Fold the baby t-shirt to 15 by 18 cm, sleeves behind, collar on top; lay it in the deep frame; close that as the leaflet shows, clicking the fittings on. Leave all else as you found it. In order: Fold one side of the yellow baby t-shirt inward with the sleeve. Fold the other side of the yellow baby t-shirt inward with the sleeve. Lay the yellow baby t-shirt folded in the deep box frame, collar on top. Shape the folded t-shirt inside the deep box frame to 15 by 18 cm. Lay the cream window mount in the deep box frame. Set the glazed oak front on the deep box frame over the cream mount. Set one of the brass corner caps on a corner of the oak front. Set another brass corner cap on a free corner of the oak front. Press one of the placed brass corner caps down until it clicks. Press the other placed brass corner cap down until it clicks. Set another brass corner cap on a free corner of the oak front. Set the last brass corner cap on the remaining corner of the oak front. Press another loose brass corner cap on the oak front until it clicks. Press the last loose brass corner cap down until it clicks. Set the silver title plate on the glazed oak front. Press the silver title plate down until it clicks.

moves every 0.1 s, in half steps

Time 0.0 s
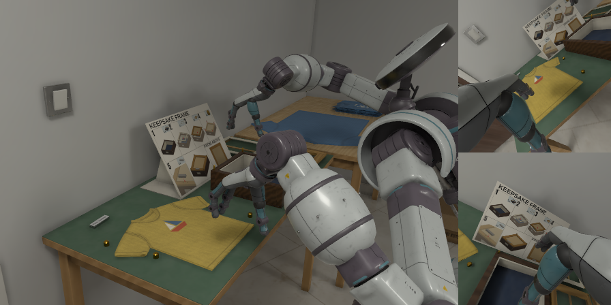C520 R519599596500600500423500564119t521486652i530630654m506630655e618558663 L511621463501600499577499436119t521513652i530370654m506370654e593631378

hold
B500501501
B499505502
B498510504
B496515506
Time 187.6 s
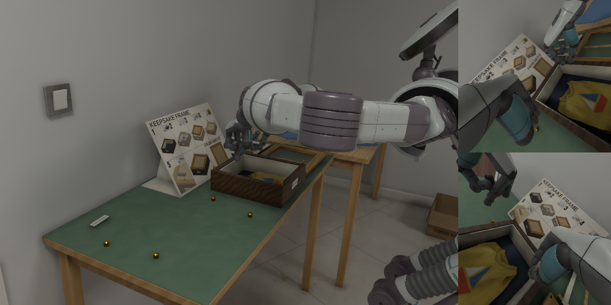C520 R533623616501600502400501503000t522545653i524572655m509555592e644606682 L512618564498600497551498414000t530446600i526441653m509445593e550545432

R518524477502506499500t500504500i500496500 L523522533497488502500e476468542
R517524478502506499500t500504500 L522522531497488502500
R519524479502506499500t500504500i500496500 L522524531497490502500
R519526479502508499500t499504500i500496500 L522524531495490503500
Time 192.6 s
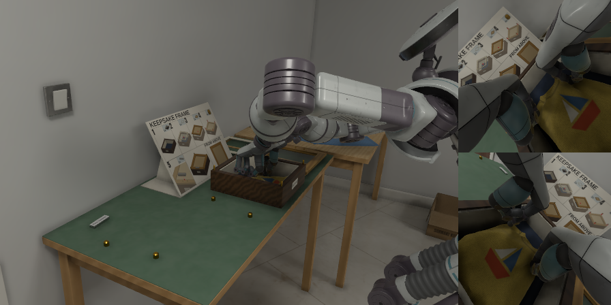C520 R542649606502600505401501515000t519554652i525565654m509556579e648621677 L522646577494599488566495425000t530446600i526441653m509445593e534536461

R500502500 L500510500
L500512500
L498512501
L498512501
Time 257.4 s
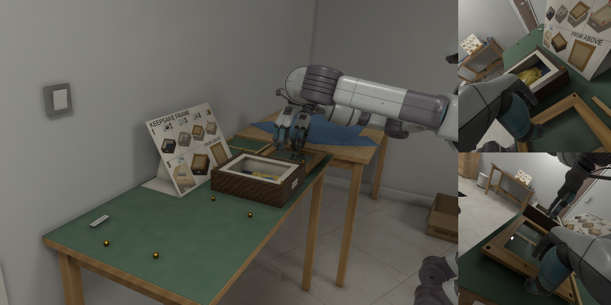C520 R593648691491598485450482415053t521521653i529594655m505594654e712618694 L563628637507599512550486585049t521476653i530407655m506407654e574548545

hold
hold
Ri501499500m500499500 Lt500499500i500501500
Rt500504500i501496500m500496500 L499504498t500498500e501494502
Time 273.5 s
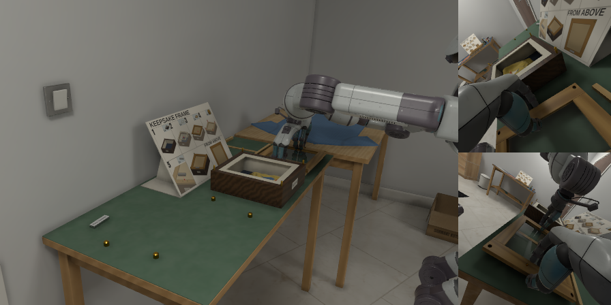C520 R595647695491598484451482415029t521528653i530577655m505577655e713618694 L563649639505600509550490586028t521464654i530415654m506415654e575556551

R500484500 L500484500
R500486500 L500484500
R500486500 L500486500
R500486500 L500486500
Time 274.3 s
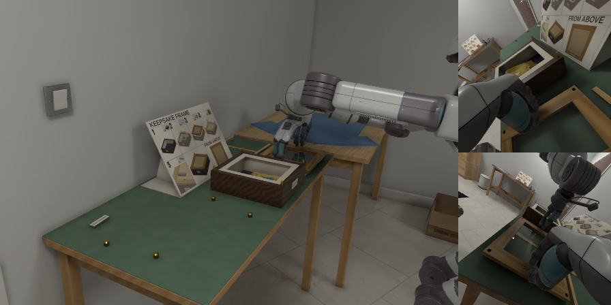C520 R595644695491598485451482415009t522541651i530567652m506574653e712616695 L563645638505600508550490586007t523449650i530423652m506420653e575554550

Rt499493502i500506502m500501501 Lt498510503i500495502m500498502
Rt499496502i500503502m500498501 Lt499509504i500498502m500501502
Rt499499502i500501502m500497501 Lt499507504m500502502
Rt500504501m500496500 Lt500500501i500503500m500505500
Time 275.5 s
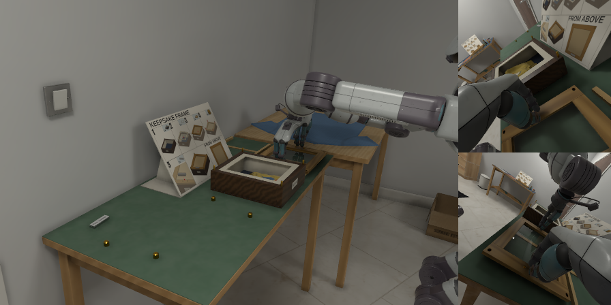C520 R595644695491598485451482415000t521548653i530567655m506567654e712616695 L563645638505600508550490586002t522452653i530428654m506430655e575554550

R498500497t500490500i500514501m500512500 L501500502t500514500i500491500m500487500
R498500497t500489500i500512500m500512500 L501500504502500499500t500513500i500489500m500488500
R496500498t500489500i500511500m500512500 Lt500513500i500489500m500488500
R496500498t500488499i500510499m500512500 Lt500512500i500489500m500489500
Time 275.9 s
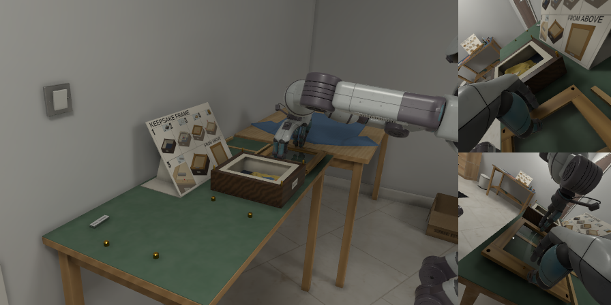C520 R595644694491598485451482415026t521535653i530581655m506582654e712617694 L563645639505599509550490586032t522468653i530416654m506415655e575555550

R497500495t500488500i500511500m500511501 L501500502t500512500i500489500m500489500
R498500497t500488500i500512500m500511500 L502500503502500499500t500512500i500488500m500489500
R498500497t500488500i500512500m500511500 Lt500512500i500488500m500489500
R496498498t500488500i500512500m500511500 L501500502t500512500i500489500m500489500
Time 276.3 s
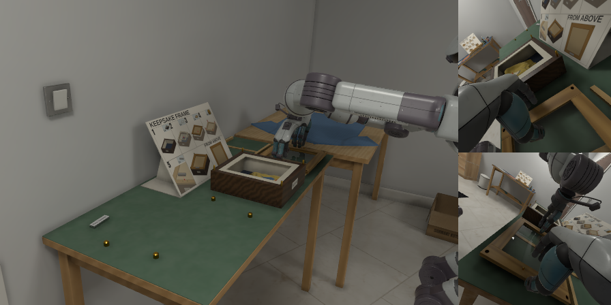C520 R594644693491598485451482415055t521521653i530596655m506596654e711617694 L563645639506599510550489586061t521482653i530401654m506401655e575555550

Rt500488500i500511500m500512500 L500500503t500509500i500491500m500491500
R498500497i500508500 Lt500506500i500495500
R498500497 L501500502502500499500
R498500497 L502500503
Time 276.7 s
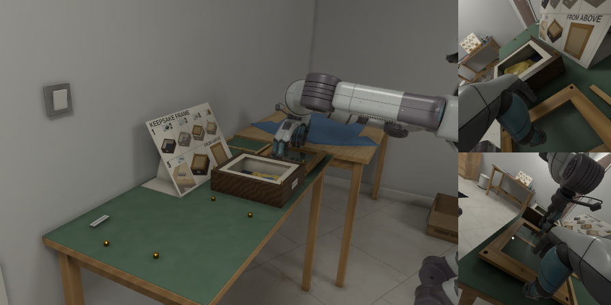C520 R593644693491598485451482415074t521511653i530605655m505605654e711617694 L564645640506599510550488586075t521489653i530395654m506394655e575555551

R498500497
R498500497
R496500498 L501500502502498499500
R496498498 L502500503
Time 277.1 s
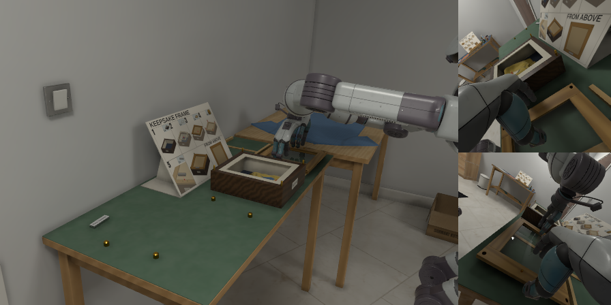C520 R593644692491598485451482415074t521511653i530605655m505606654e711617694 L564645641507599511549487586075t521490653i530395654m506394655e575555551

R498500497
hold
hold
hold
L498500501
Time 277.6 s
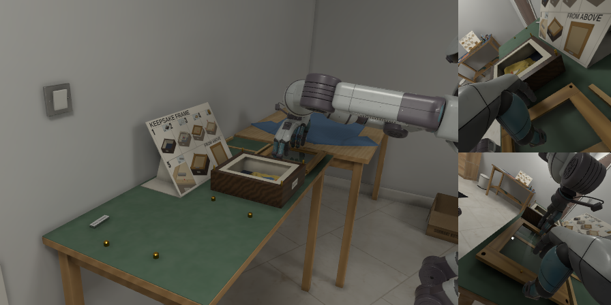C520 R593644692491598485451482415074t521511653i530605655m505606654e710617694 L564645641507599511549487586075t521490653i530395654m506394655e575555551

hold
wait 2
R500502500 L502502499
R500506500 L502506499
R499510498 L500510500
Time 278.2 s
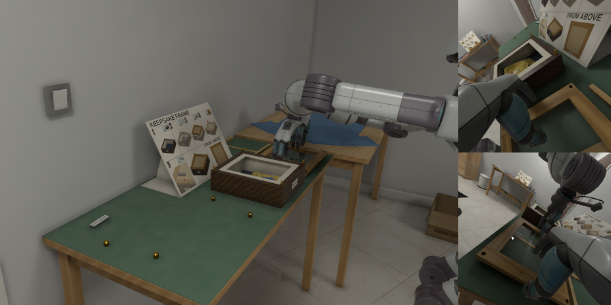C520 R593644692491598485451482415074t521511653i530605655m505606654e710617694 L564645641507599511549487586075t521490653i530395654m506394655e575556551

R499512498 L500512503
R499510498 L501512502
R500510500 L500512500
R500510500 L500512500
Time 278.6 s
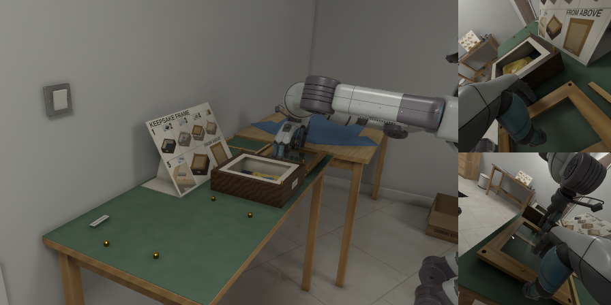C520 R592646692491598485451482415074t521511653i530605655m505606654e710618693 L564648641507599511549487586075t521490653i530395654m506394655e575557551

R499512498 L500512500
R499512498 L503512500
R500510500 L500510500
L500506500
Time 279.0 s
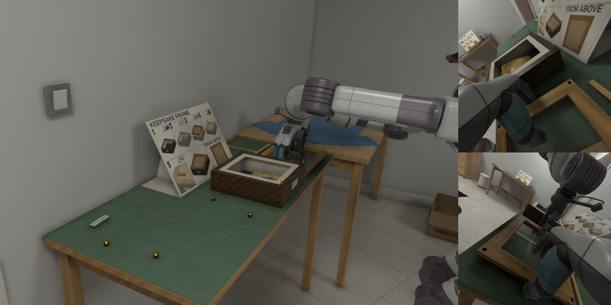C520 R592648691491598485451482415074t521511653i530605655m505606654e710619693 L564650641507599511549487586075t521490653i530395654m506394655e575559552

hold
hold
R499500498
R498500497 L501500502
R497500492 L503500505
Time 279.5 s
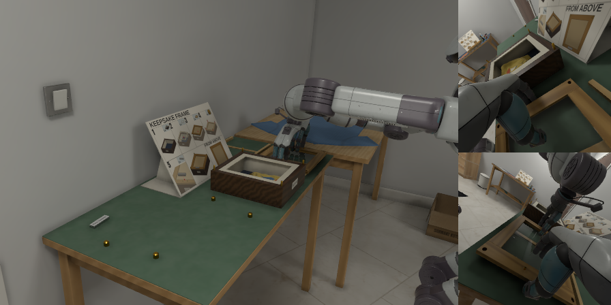C520 R592649691491598485451482415074t521511653i530605655m505606654e710619693 L564650641507599511549487586075t521490653i530395654m506394655e576559552

R497500492 L505500507
R497502492 L504500509
R495500493 L504500509
R495502493 L504500509
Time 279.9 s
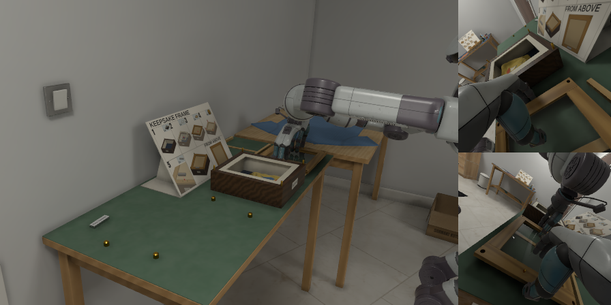C520 R592649690491598485451483415077t521508653i530605655m505606654e710619692 L565650642507599511549487586077t521490653i530392654m505392655e576559553

hold
R498502497t501504500 L503500505i500504500m501504499
R498500497t501506500 L505500507m501505499
R497500495 Li500505501
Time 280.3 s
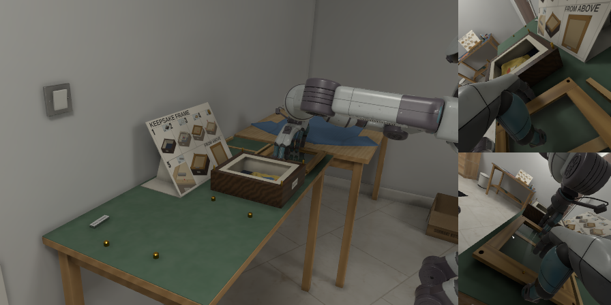C520 R591649690492599485451483415080t521505653i530605655m505606654e710619692 L565650643507599511549487586078t521490653i530391654m506391654e576559553

Rt501508500 L505500507i499506501m500506499
R498502494t501509501
Rt501511501 L505500507i499507500m500507499
Rt501512501 Li500508500m500508499
Rt501513500
R497502495t501514500 Li500508500
Rt501515500 Li500509500m500509500
R497498495t501516500 L505496507
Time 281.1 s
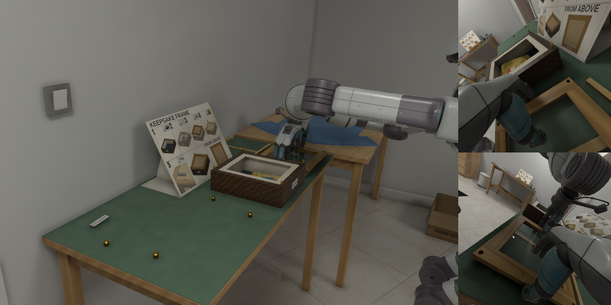C520 R591649690492599485450483415080t521505653i530605655m505606654e710619692 L565650643506599511549488586078t521490653i530392655m506392654e576559554

R495496493 L506492508
R495492493t501517500 L506490508i500509500m500509499
R497488492t501518500 L506488508i500509500m500510499
R497486492t501519500 L507488507i500510500
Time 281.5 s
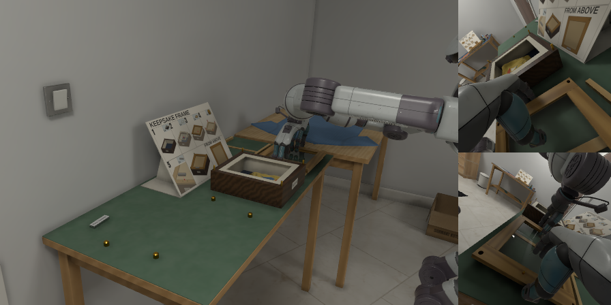C520 R591648690492599485450483415080t521505653i530605655m505606654e710619693 L565649643506599510549488586077t521490653i530393655m506393655e576559554

R496486491t501520500 L507486507i500510499m501510498
R496486491t501521500 L507488507
R496488491t501522499 L506488508i500510499m501510498
R497488492t501523499 L506488508
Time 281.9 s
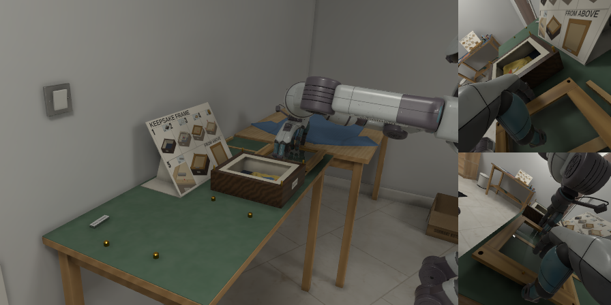C520 R591646690492599485450483415080t521506653i530605655m505606654e710618693 L565647643506599510549488586076t521490653i530394654m506393654e576558553

R495488493t501524499 L506486508i499510500m500510499
R494488492t502524499
Rt502524499 L507494507
R496494491t502525499
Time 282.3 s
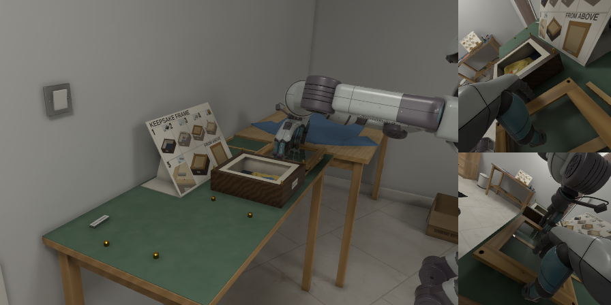C520 R591644690492599485450483415078t521507653i530605655m505606654e709618693 L565646643506599511549488586076t521490653i530393654m506393654e576557553

Li500511500m500511499
Rt502525498 L506498508
R496498491 L505498507
hold
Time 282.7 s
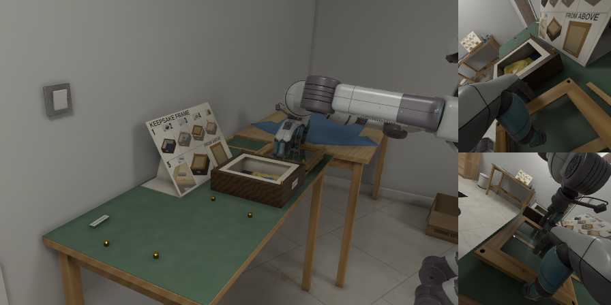C520 R592644690492599485450483415076t522510653i530605655m505606654e710618693 L565646643506599510549488586076t521490653i530393654m506393655e576557553

Rt501524498
R494496492 Li500512500m500512498
hold
hold
hold
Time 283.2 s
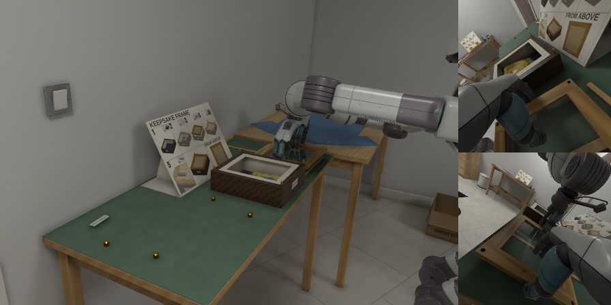C520 R592644690492599485450483415075t521510653i530605655m505606654e710618693 L565646642506599510549488586076t521490653i530394655m506394654e576557553

L509496509
R498498490498502501500 L507496510503502500500
R499498488498504501500 L502498510503506500500
R502496489498506501500 L501498512502508499500m501511499
